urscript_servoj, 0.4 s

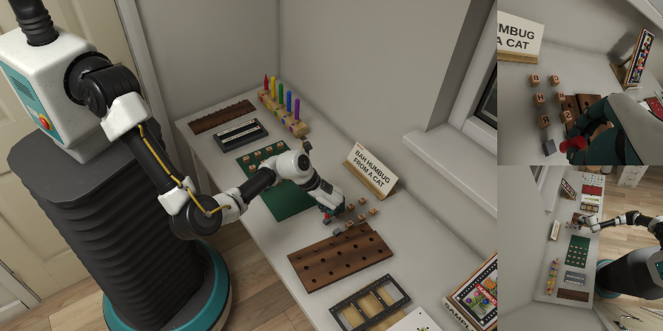R joints -14 44 93 6 -67 79, 343 -563 851, 0 0 -100, 42 -91 0, 9, tips 16 32 124, 24 57 125, 7 56 126, -10 41 57, -22 41 52. Torso joints 439. Base. Camera -318 -895 1850, 48 47 -74, 64 -76 -7
servoj([-0.2363, 0.7691, 1.6205, 0.1126, -1.1699, 1.3736])
rq_move(230)
set_thumb([0.016, 0.032, 0.124])
set_index([0.024, 0.057, 0.125])
set_middle([0.007, 0.056, 0.126])
set_ring([-0.010, 0.041, 0.057])
set_little([-0.022, 0.041, 0.052])
set_torso([0.439])
set_base([0.000, 0.000, 0.0000])

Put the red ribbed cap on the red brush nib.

servoj([-0.0402, 0.6037, 1.6997, 0.0873, -1.2341, 0.9579])
rq_move(255)
set_thumb([0.016, 0.045, 0.121])
set_index([0.023, 0.052, 0.123])
set_middle([0.006, 0.050, 0.123])
set_little([-0.021, 0.041, 0.052])
set_base([0.000, 0.000, -0.0002])
